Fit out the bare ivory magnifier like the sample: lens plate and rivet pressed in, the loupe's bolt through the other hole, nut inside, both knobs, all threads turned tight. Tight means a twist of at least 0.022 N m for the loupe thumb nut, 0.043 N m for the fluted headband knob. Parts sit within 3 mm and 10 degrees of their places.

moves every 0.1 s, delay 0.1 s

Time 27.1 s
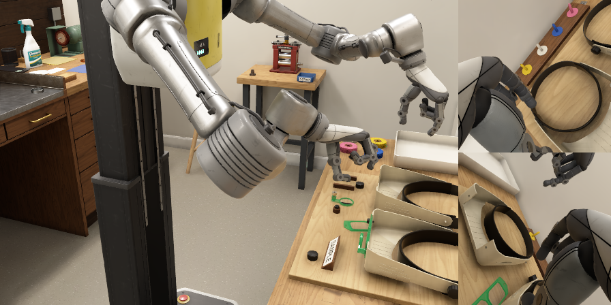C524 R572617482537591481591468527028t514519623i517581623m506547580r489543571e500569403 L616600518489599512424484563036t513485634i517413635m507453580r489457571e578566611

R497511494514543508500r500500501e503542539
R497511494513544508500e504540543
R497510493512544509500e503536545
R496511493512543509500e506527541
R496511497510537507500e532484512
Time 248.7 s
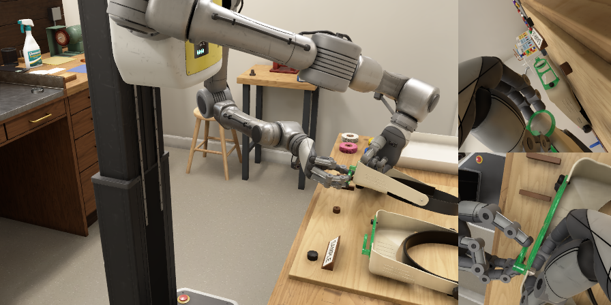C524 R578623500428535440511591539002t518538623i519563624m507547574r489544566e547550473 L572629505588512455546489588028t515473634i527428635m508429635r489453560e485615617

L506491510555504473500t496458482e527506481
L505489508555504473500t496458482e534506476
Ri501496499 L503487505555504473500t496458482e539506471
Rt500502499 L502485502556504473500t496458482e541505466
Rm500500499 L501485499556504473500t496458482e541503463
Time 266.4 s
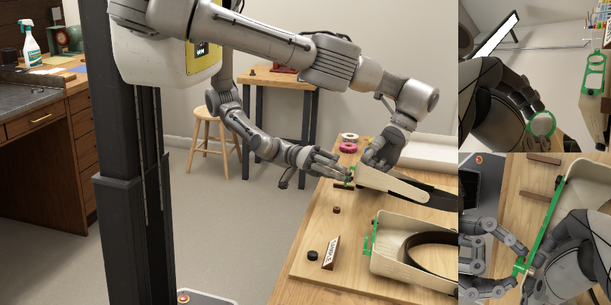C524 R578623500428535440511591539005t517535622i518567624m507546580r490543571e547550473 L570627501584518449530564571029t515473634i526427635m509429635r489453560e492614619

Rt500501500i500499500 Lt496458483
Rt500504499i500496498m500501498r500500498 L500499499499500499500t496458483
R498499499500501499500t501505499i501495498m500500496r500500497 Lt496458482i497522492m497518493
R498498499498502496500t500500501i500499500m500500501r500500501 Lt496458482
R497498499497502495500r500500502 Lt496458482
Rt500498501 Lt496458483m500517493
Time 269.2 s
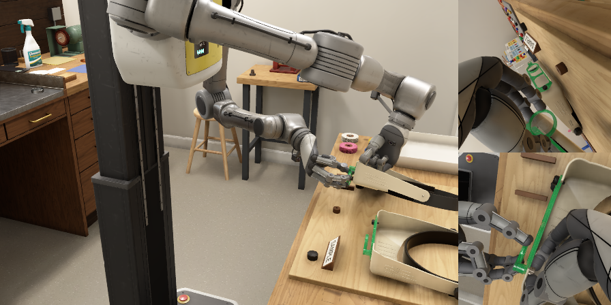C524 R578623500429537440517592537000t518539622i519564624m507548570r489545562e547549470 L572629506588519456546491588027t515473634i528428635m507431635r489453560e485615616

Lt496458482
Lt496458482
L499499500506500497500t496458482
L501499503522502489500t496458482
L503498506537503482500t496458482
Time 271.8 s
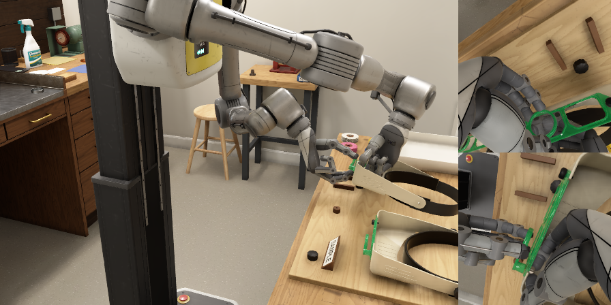C524 R578623501429537440517592537000t518540622i519564624m507548570r489546562e547549470 L575624511593512465519404518028t515473634i526428635m507431635r489453560e500618603

L500498500508501496500t498458482
L500497500511501494500t498458482
L500497500511500494500t498458482
Rt499503500 L499498499507500496500t498458482
Rt499503500 Lt497458482
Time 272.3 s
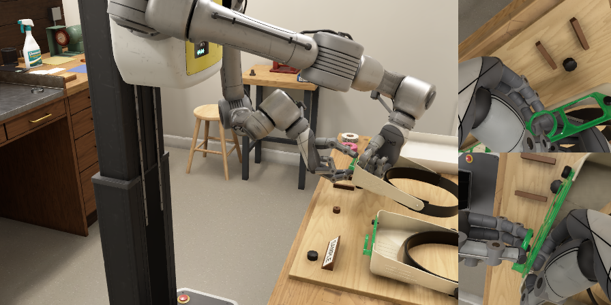C524 R578623501429537440517592537000t518540622i519563623m507548570r489546562e547549470 L575623511593510466512401504028t515473634i525427635m507431635r489453560e502618601

Rt499503499 Lt497458482
Rt500503499 Lt497458482
Rt500502499i501495498 Lt497458482
Rt500501500i500498500 Lt497458482
Rt500499500i500501500 Lt497458482
Lt497458482
Rt500499500 Lt497458482
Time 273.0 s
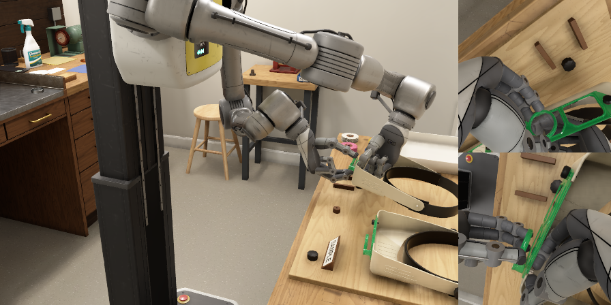C524 R578623500429537440517592537001t518539623i519565624m507548570r489546562e547548470 L575623511593510466512401502028t515473634i525427635m507431635r489453560e503618600

Rt500498500i500500499 Lt497458482
Rt500496500i500502500 Lt497458482
Lt497458482
Rt500497500i500502500 Lt497458482
R499499499 L499499500499499500500t497458482
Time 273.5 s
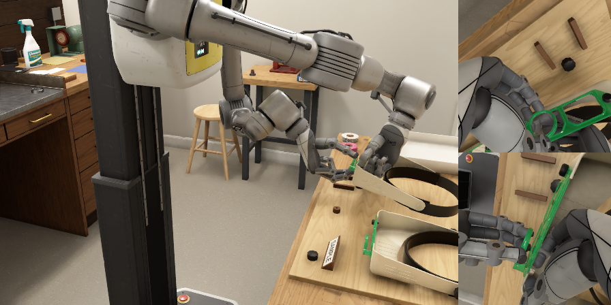C524 R578623500429537440517592536005t517536622i518567623m507548570r489546562e547548470 L575623511593510466512401503028t515473634i525427635m507431635r489453560e503618600

R501499499 L499500500497499502500t496458482
R503498501 L499500499494499503500t496458482
R505496503t499496500i499502500m500500502r500499501 L499500499493499504500t496458482
R506491505503500499500t499495500i499504500m500499505r500498505 L498500499492499504500t496458482
R506486505505500498500i499503500m500500507r500499506 L498500500493499503500t496458482
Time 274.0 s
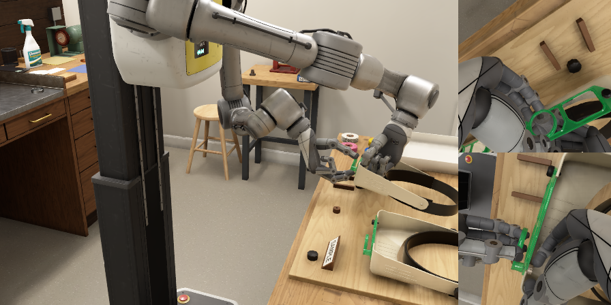C524 R580622501429537441517591537009t517533622i518570623m507547571r489545563e547548473 L575624511593513467517402511028t515473634i525427635m507431635r489453560e502618601

R504480503510500494500i500501500m499500506r501499506 L498500500495499502500t496458482
R501476502514499488500i500499500m499500504r501500504 L498500499496500502500t496458482
R498479495517499479500m500500503 Lt496458482
R494486490517500471500m500500502 Lt496458482
R490493486518500465500r500500501 Lt496458482
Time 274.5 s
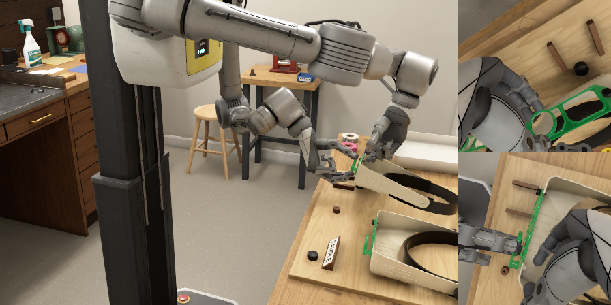C524 R583614502442564450535575555013t516530622i518571623m507547579r490544570e547542455 L575624511593514466521404518028t515473634i525427635m507431635r489453560e500618602

R487497484519500461500t500501500 Lt496458482
R485502483518500463500 Lt496458482i498524491
R486507485514500471500 Lt495458482
R489512488509500482500 Lt495458482
R493514492504500492500 Lt495458482
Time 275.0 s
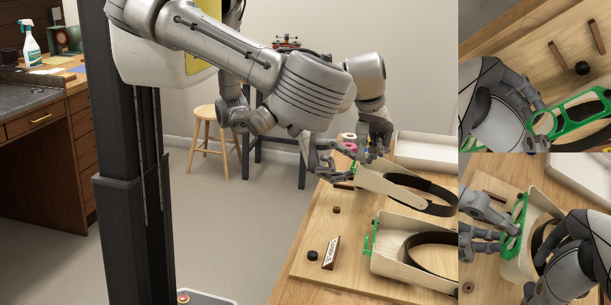C524 R580616495491596473566526570012t516531622i518571623m507547580r490544571e528547416 L575624511593514466521404518027t515473634i528428635m508431635r489453560e500618602

R497514495 Lt496458482
R498512497 Lt496458482m499514494
R498507498t500504500i500497500 Lt496458482
R498503499t501505500i501496500 Lt496458482
Rt501505500i501495500 Lt496458482
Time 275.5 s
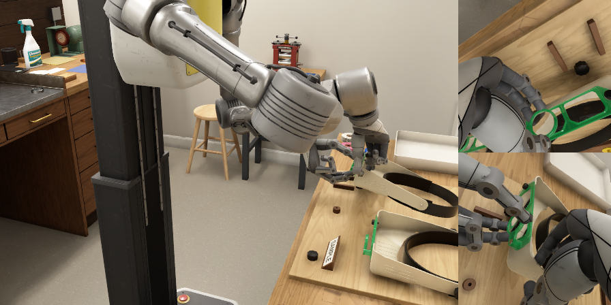C524 R579622493495597474567522571009t517533622i518570623m507547580r490544571e521554412 L575624511593514466521404518027t515473634i528428635m508431635r489453560e500618602

Rt501505500i501495500 L499499500t496458482
Rt501505500i500495500 Lt496458482
Rt501505500i499501500 Lt496458482
Rt501505500 Lt496458482
Rt501505500 Lt496458482
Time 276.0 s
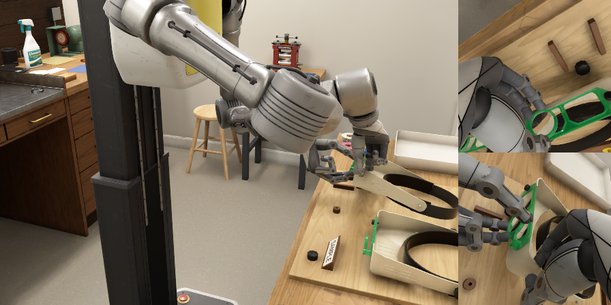C524 R579622493495597474567522571000t518541622i518566624m507547580r490544571e521554412 L575624511593514466521404518027t515473634i528428635m508431635r489453560e500618602

Rt500501500i500499500 Lt496458482
Rt501507497i502490497m500500499r500500499 Lt496458482
Rt502516492i504481491m500500497r500500497 Lt497458482
Rt503525486i505474484m500500496 Lt497458482
Rt502523486i504476484r500500497 Lt497458482i494524491
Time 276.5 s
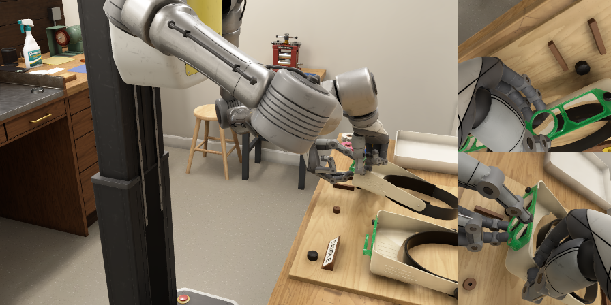C524 R579622493495597474567522570000t519548620i521562622m507547578r490544569e521554412 L575624511593514466521404518027t515473634i528428635m508431635r489453560e500618602

Rt503524486i504475483m500500497r500500497 Lt497458482
Rt503525486i504475484m500500497r500500497 Lt497458482
Rt503525486m500500497r500500497 Lt497458483
Rt503525486m500500497r500500497 Lt497458482
Rt503525485i505475483m500500497r500501497 Lt497458482
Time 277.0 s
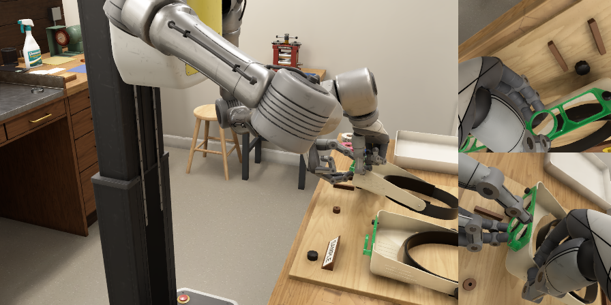C524 R579622493495597475567522571000t519548621i520561623m507547573r490544565e521554412 L575624511593514466521404518028t515473634i526427635m507431635r489453560e500618602

Rt503525485m500500497r500501497 Lt497458482
Rt503525485m500501497 Lt497478493i498513496m500507497
Rt503525485r499501498 Lt500501500i500501500m500501500
Rt503525485m500501498 Li500499500m500499500
Rt503525485r500502499
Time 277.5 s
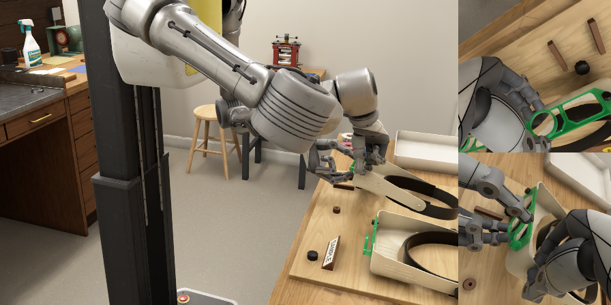C524 R579622493495597475567522571000t519548621i520561623m507548568r489545560e521554412 L575624511593514466521404518031t514475634i526426635m507430635r489453560e500618602

Rt503525485r500501500 Lt500499500i500499500
Rt503523487i505477485 Lt500501500m500499500
R499499500t502518491i504481489m500501499r500501499 Lt499504500i500496500m500495500
Rt501513494i502486493m500501498 Lt499505500i499492500m500491500r500502505
Rt501510495i502489494m500501499 Lt500503500i499492500m500491500
Rt501510495 Li499496500m499493499r500501506
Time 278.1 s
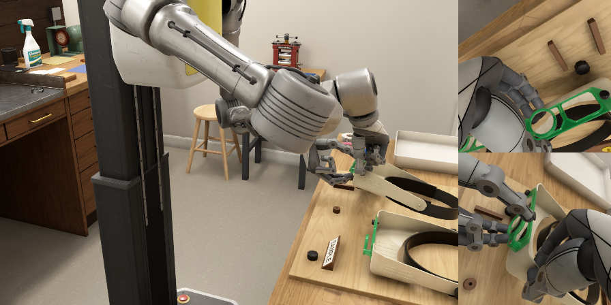C524 R579622493495597475567522571000t519548621i519561623m507549566r489548559e521554412 L575624511593514466521404518041t514479634i526420635m507423635r489454562e500618602

Rt501511495i503488494m500500501r500499501 Lt500499500i500501500m500499500r500501506
Rt501513494i503487493 Lm500502500r500501505
Rt501514494i502486493m500499501 L498499501
Rt501514493i501485492 L495499502m500502500r500501502
R500500500500499499500t501515493i502484492 L492498503
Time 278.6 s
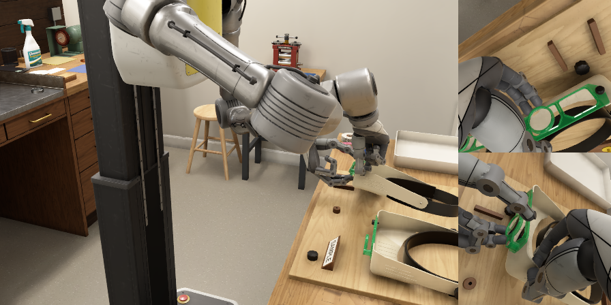C524 R579622493495597474567522570000t519548621i520561623m507549567r489547560e521554412 L575624511593514466521404518044t514479634i526417635m507419635r489456570e500618602

R503502499501499498500t501516492i503484491 L489496504e491501500
R507506497502498497500t502516492 L487491505i500501500e490501500
R512510495503496495500t502517491i500482489 L484485505i500502500
R516514493504495494500t502519490i498480488 L485480505i500503500
R519517492505494493500t503521488i501479486e492508497 L487478505i500502500
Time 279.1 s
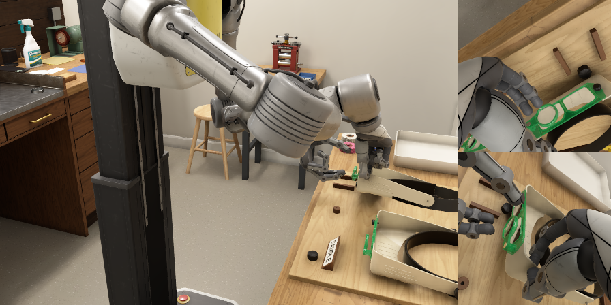C524 R582625492500597476566518573000t519549621i523561623m507549567r489547560e520556411 L569621513593514466521404518043t514479634i526418635m507420635r489457572e496618603

R521517491505494492500t504524486i505477485e493508498 L491482503
R521516491505494492500t504527484i505475482 L495491502
R517515493505495493500t504527483
R512512495505496494500t504527483
R506508498503498496500t504527483
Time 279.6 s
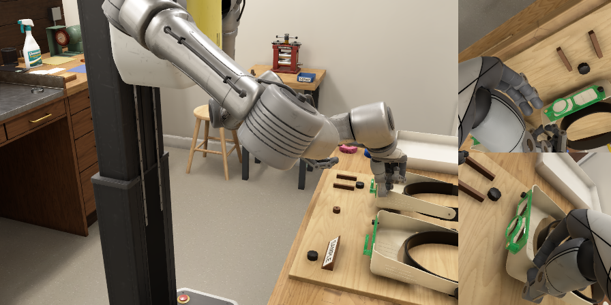C524 R593634487513598485559504580000t519548621i519561623m507549567r489547560e516560410 L566614514593514466521404518042t514479634i525420635m507420635r489457572e494618602

R502505499502500497500t504527483
R500503501502500498500t504527483
R499502501t504527483
R499501501t504528483
Rt504528483
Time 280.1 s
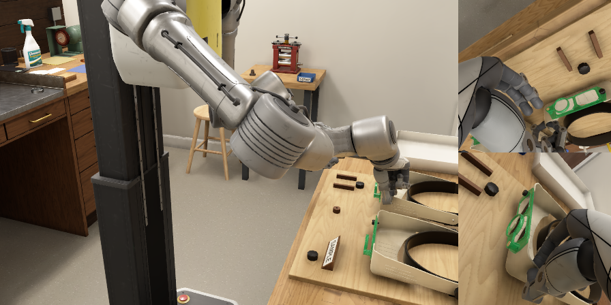C524 R595637487518598490558498582000t519548621i519561623m507549567r489547560e514563410 L566614514593514466521404518042t514479634i525420635m507420635r489457572e494618602

Rt504527483
Rt504527483
Rt504528483
Rt504528483
Rt504528483
R500500502t504527483 L500499502
Rt504527483
Rt504528483
R500499501t504528483
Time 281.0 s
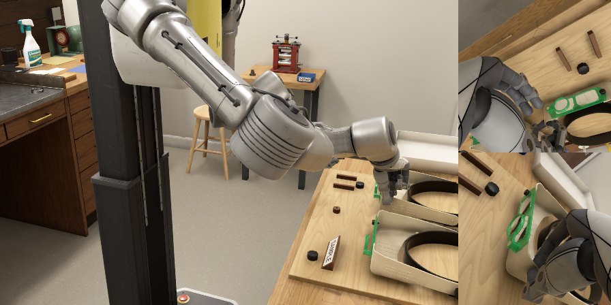C524 R595637487518598490558498582000t519548621i519560623m507549567r489547560e514564410 L566614514593514466521404518042t514479634i525420635m507420635r489457572e494618602

Rt504528483
Rt503521489i504480488
Rt501508497i501493497
Rt500499500i500501500
hold
Rt500499500i500501500
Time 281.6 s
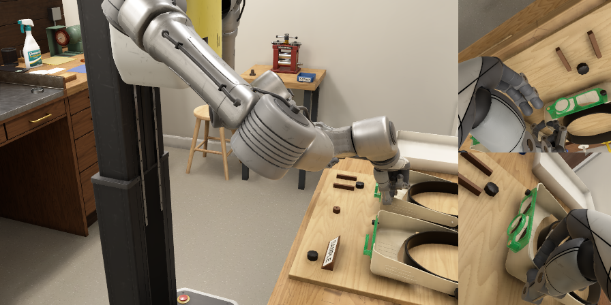C524 R595637487518598490558498582000t519546622i519562623m507549567r489547560e514564411 L566614515593514466521404518042t514479634i525420635m507420635r489457572e495618602

Ri500501500
Rt500497500i500503500
Rt498490500i499507500m500499504r500499503
Rt498487500i499509500m500498507r500499506
Ri499506500m500498508r500499506
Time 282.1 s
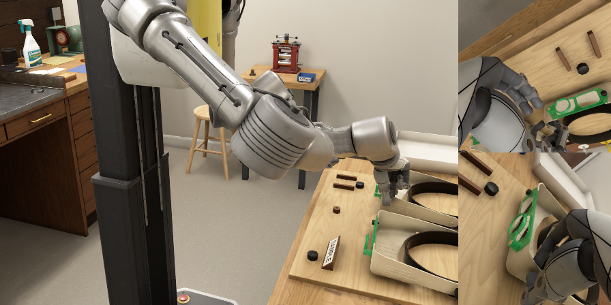C524 R595637487518598490558498582002t518539622i519568623m507548570r489546562e514564411 L566614515593514466521404518042t514479634i525420635m507420635r489457572e494618602

Ri499501500m500500507r500499506
Ri500498500m500501505r500498505
Rm500501503
R498495501i500499500m500500502r500499502
R498491501
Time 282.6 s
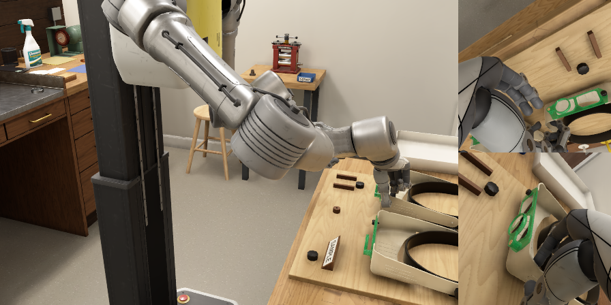C524 R595637487518598490558498582010t517532622i518570624m507547579r489543570e514564411 L566614515593514466521404518042t514479634i525420635m507420635r489457572e494618602

R498485501
R498481501
R497472500500499501500
R496466499501497503500
R490463500502492508500
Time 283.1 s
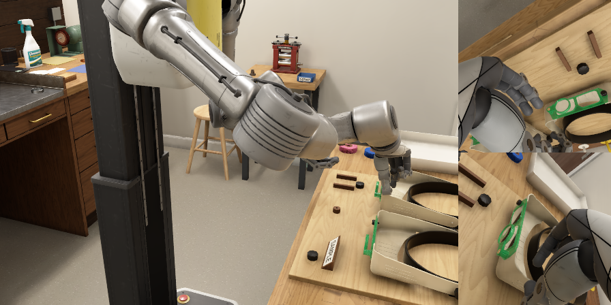C524 R594627487518598490557498582010t517532622i518570624m507547580r489543571e515559408 L566614514593514466521404518042t514479634i525420635m507420635r489457572e494618602

R483464500502488513500
R479465500503485517500
R478470501503484517500
R484480502503489512500
R492491502
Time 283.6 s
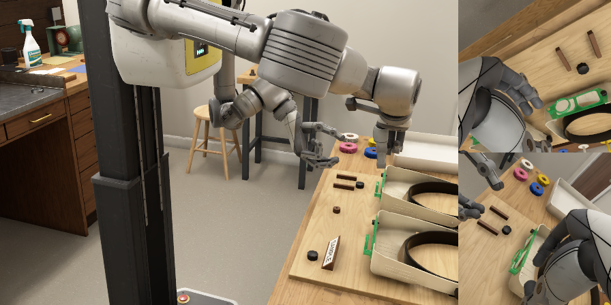C524 R585611487497600496537505593010t517532622i518570624m507547580r489543571e522531405 L566614515593514466521404518042t514479634i525420635m507420635r489457572e494618602

hold
hold
hold
Rt499497504i499505505
Rt497486510i498518511
Rt494470512i498532511
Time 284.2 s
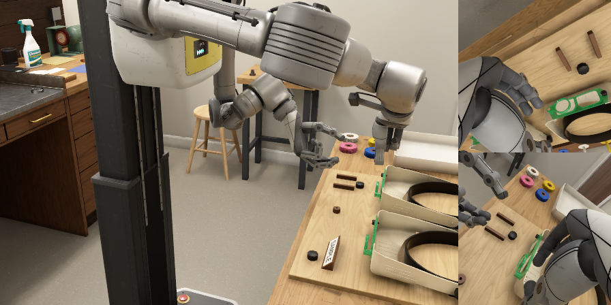C524 R584610488494600497535505594012t516531623i518572625m507547580r489543571e523529405 L566614514593514466521404518042t514479634i525420635m507420635r489457572e494618602

Rt494466507i500533504
Rt496474501i501521499
Rt498486498
hold
hold
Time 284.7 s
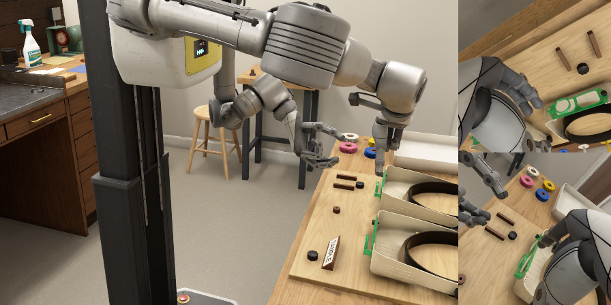C524 R584610488494600497535505594072t509492634i516612634m507547580r489543571e523529405 L566614514593514466521404518042t514479634i525420635m507420635r489457572e494618602

Rt501503500i500498500 L508495505494497508500t500501500i500499500m500499500
Rt501507501i500495501 L518491509488494517500
Rt502509501i500493501 L531485514481491527500e534500490
Rt502510500i500491500 L540482518476488534500t500502500i500498500m500498500e547497491
Rt502510500i500490500 L542480521474485538500t499505500i500494500m500495500e551494494
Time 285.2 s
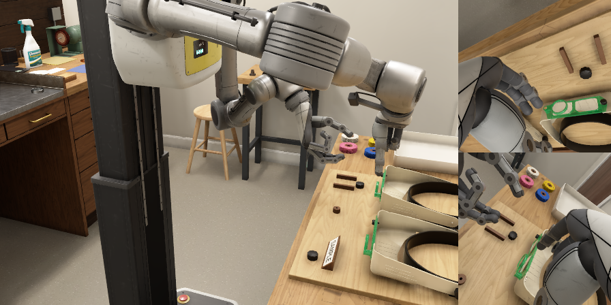C524 R584610487494600497535505594064t510497634i516607635m507547580r489543571e523529405 L573612518591529470539415535044t514479634i526419635m507419635r489457572e500619600

R500499502t502510500i500490500 L539482522474482538500t499508500i500491500m500492500e542493492
R498500508500496497500t502510500i500490500 L534487522475479537500t498510500i500490500m500490500e536493497
R497501515500492494500t502511500i500490500 L530491522477476537500t498511500i500490500m500489500e528494497
R496502524500487491500t502511500i500490500 L529493523479474536500t498511500i500490500m500489500e524493502
R496503531501483488500t502509500i500490500 L529495522481472534500t499509500i500491500m500491500e518494497
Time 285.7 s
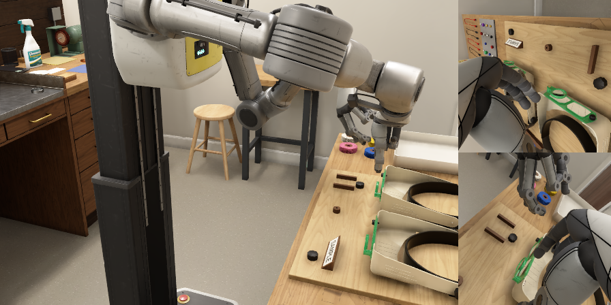C524 R584611490498600497530503595039t513514634i517590635m507547580r489543571e524530406 L592606529565571475556476579068t512491634i526407635m507407635r489457572e520616597

R496505539501479484500t501504500 L528498522486466530500i500495500e515495501
R496506543501476482500 L526500520492462528500e511497495
R496508544502475482500t499496500 L525501520497459526500e513496496
R497511541502477483500t500499500i500497500 L525502519499457524500e513495493
R500521531501483487500t501503500 L523504517500455521500e510497496
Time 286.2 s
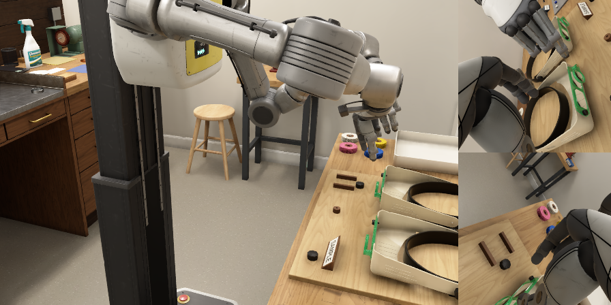C524 R584613510525597503493499600027t514520634i517580635m507547580r489543571e530536415 L605606540531594486500515599085t510500634i526399635m507398635r489457572e528613596

R503529521501490492500 L520504514499454517500e506498492
R504533510501495496500t501504500 L516504512500452513500e503500494
R504530504t500504499i500495499 L513503509501453510500e503500494
R503522501t500500501i500499500 L508503506501461506500e504499497
R502516500t500501500i500499500 L505502504501471504500e503499492
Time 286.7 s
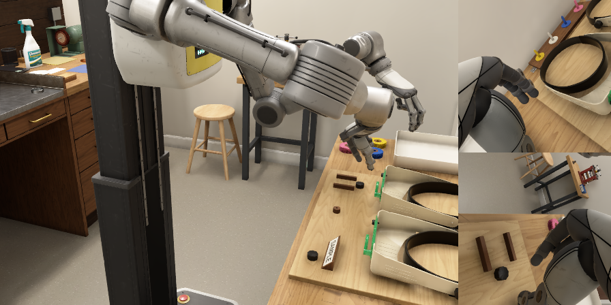C524 R587627521536593510475500597021t514524634i517576635m507547580r489543571e534546424 L615609549505600498424505564085t510500634i526399635m507398635r489457572e531612593

R500508501t500506499i500495499m500500499r500500499 L503501503501481502500e503499490
Rt500501500i499501500m500500501r500500501 L502500502501488501500e504498496
Rm500500501r500500501 L500500500501494501500
L499499500
hold
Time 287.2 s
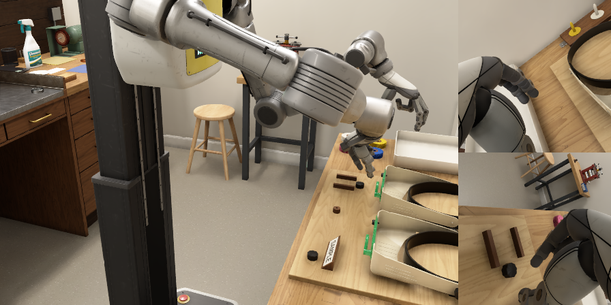C524 R588632521537593510475500597019t515526634i516576635m507547580r489543572e534549426 L617610550500600500407500536085t510500634i526399635m507398635r489457572e532612591

Rt500499500
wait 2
R498499499
L498499499
R498499499
hold
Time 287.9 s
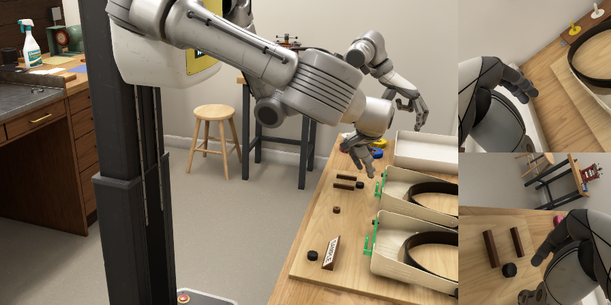C524 R588632521537593510475500597021t514525634i516577635m507547580r489543572e534549425 L617610550500600500407500536085t510500634i526399635m507398635r489457572e532612591

hold
hold
R498499501500504501500t500501500
R498500501500509501500t501505499i501496499m500500499r500500499
R498501502501515501500t500501500i500499500m500501500
R498502503502520502500t500502500i500499500 L499498499
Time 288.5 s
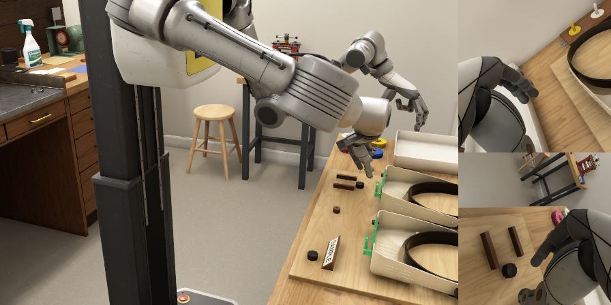C524 R588632521536593507483499599017t515528634i517575635m507547580r489543571e532551425 L617610550500600500407500536085t510500634i526399635m507398635r489457572e532612591

R498504505503528503500t500506499i500494499m500500498r500501498
R499505505503536503500t500499500i500500501m500499500r500500501
R500505505503541503500i500502501m500500501r500500501
R501505506503542503500
R501505506503542503500
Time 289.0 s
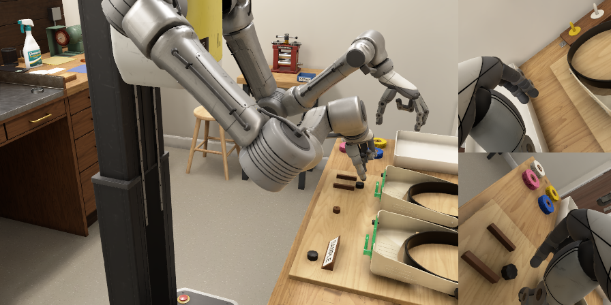C524 R588635523529595492540495591018t515527634i517575636m507547580r489543571e518579429 L617610550500600500407500536085t510500634i526399635m507398635r489457572e532612591

R501505505502542503500
R500505505502542503500
R500506506502541503500
R500505506503541503500e490520553
R500505505502539503500e495512551
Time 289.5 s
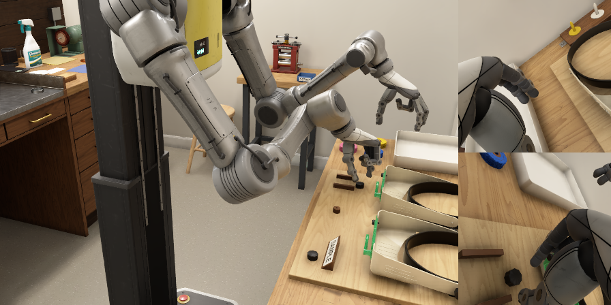C524 R588638525511598482592497540019t515526634i517576636m507547580r489543571e505601453 L617610550500600500407500536085t510500634i526399635m507398635r489457572e532612591

R500505503501531503500e499506540
R499506502501521502500e504500523
R499507501500511501500e507496507
R499508500e507495500
R499508499500501500500e503498499
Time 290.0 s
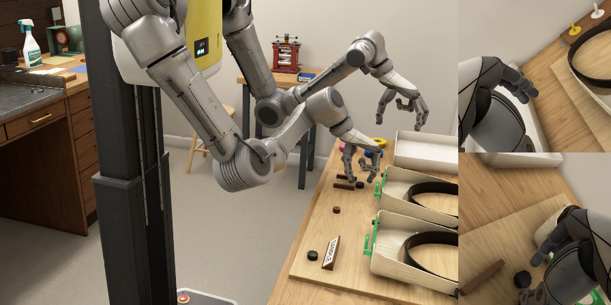C524 R588641526500598483600500500019t515526634i517576636m507547580r489543571e505604468 L617610550500600500407500536085t510500634i526399635m507398635r489457572e533612591

R499507499t500501501i499497500e501500499
Rt501504501i500494500
Rt501505500i500494500
Rt501506500i501493500
Rt501505500i501492500
